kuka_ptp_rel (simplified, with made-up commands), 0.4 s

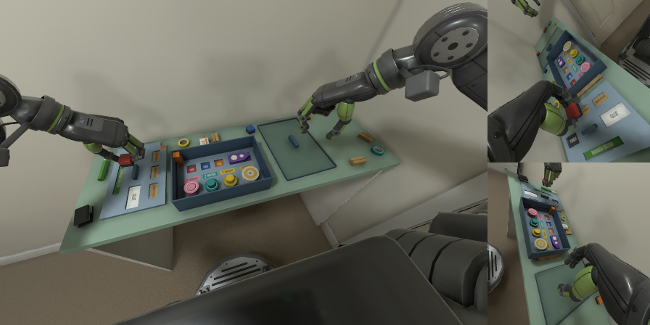R joints 117 87 -87 127 110 -76 -1, 342 -278 1000, 0 -1 -100, 70 71 -1, 43, tips 15 18 124, 24 76 125, 6 76 125, -10 40 66, -21 39 59. L joints 59 46 -31 107 92 -99 -44, 445 209 935, 20 11 -97, 1 99 11, 25, tips 15 -27 124, 24 -67 125, 6 -67 125, -10 -42 56, -22 -42 51. Torso joints 304. Base. Head -15 52. Camera 93 -21 1266, 60 -16 -79, -27 -96 0

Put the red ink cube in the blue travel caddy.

R: GRIP(42.5)
L: PTP_REL {A1 5.46, A2 -13.03, A3 -8.78, A4 -0.46, A5 -9.20, A6 1.40, A7 11.42}
L: GRIP(10.2)
